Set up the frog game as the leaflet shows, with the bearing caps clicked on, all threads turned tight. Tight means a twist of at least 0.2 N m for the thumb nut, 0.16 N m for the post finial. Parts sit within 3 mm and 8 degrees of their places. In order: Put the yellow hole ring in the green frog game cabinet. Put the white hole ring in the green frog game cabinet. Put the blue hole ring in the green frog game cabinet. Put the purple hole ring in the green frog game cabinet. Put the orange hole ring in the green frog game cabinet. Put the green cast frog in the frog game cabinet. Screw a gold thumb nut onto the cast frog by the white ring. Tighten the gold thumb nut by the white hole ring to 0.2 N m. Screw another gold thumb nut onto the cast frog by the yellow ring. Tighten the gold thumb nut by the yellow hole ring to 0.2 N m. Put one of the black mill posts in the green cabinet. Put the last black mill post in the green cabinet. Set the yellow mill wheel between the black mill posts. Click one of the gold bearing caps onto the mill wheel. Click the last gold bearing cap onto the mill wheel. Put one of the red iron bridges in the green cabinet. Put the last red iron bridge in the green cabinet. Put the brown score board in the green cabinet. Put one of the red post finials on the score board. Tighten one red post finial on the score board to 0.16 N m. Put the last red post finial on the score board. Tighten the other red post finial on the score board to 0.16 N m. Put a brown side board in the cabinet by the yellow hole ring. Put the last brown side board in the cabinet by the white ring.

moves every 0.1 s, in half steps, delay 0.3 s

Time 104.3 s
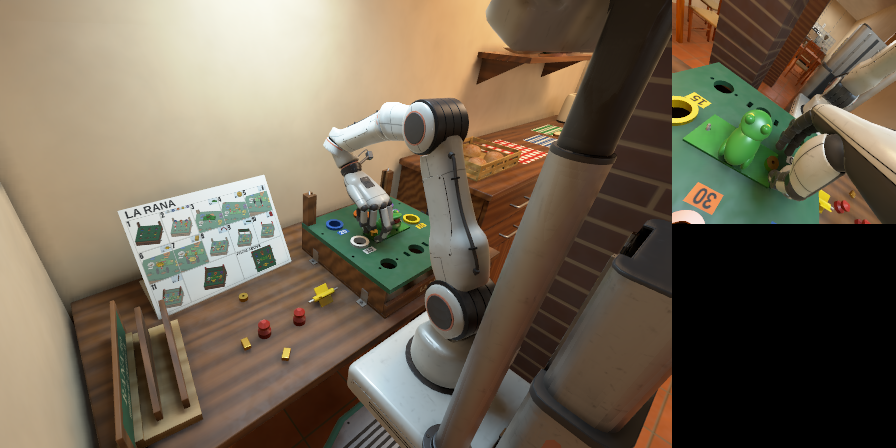C531 R536642473507600493562490422040t522536677i534597678m509598678r486557594l470556584e550542415

R504498499
R515498500
R524500505
R528500519
R529498530t503501501
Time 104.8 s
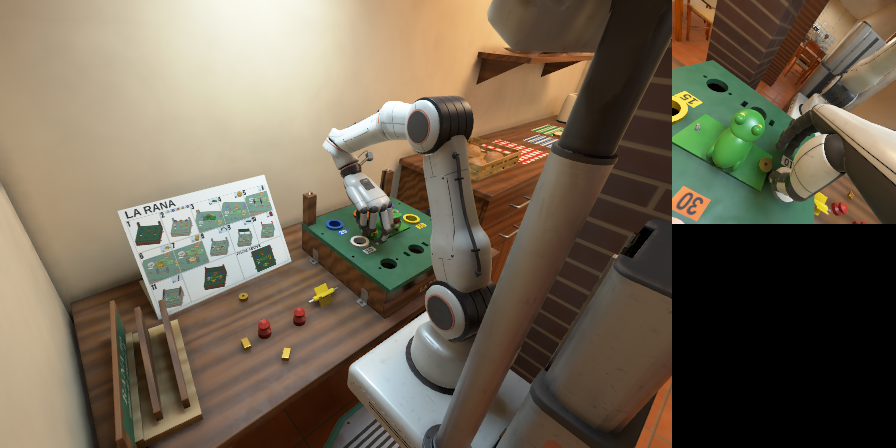C531 R536641472506600493562491422040t521536676i534597678m509598678r486557594l470556584e550541414

R535498523t509503501
R539500510t513507501
R528502511t514513500
R508502515t508517498
R470500516t502511498
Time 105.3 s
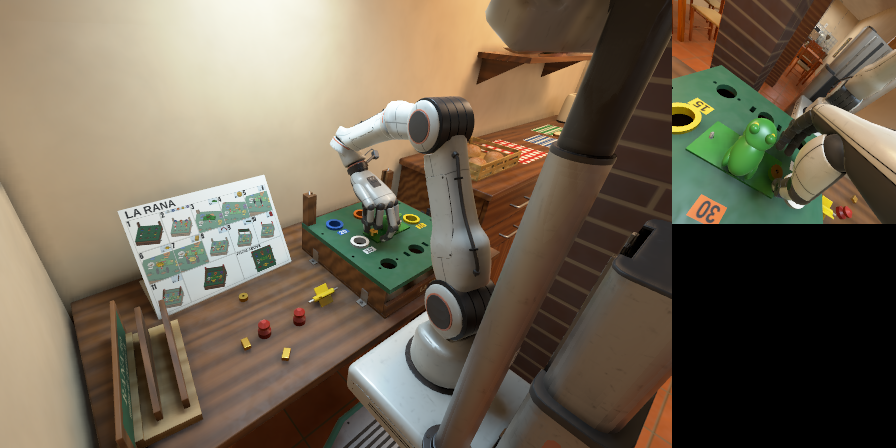C531 R543641477505600493563491423053t516524678i534597678m509598678r486557594l470556584e553541415

R446500504t497500500
R455500469t495496500
R480498444
R505496456
R521498487t499500500
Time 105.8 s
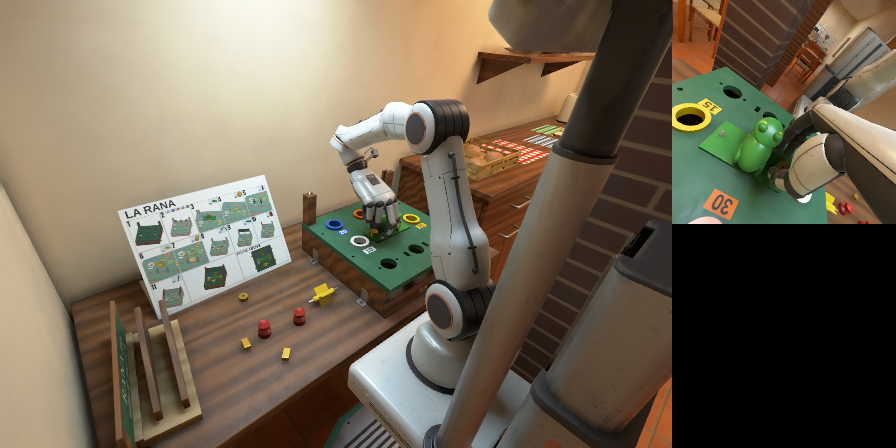C531 R539642479506600492562490422036t526540676i534598678m509598678r486557594l470556584e550544419

R526500518
R530500532
R537500524t508503501
R541500510t512506500
R530500511t513513499
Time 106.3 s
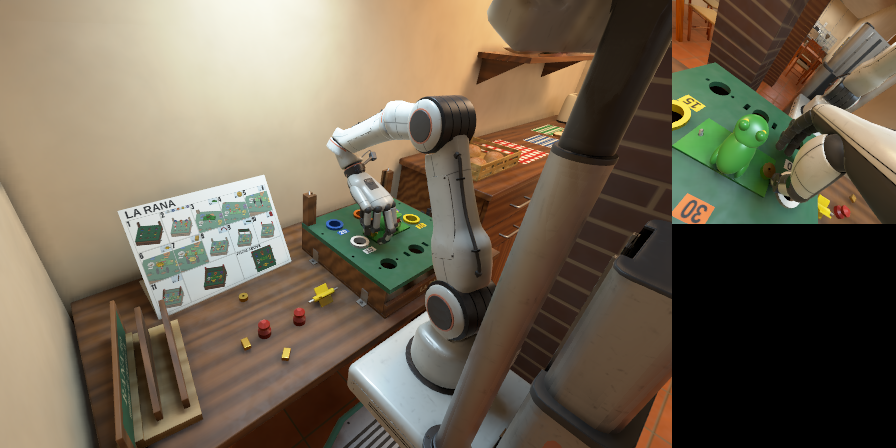C531 R539641473506600493563491423043t515534676i534597678m509598678r486557594l470556584e551541414

R509500517t508518498
R472500517t503513498
R446500504t498501500
R455500469t496497501
R480498444t495495501
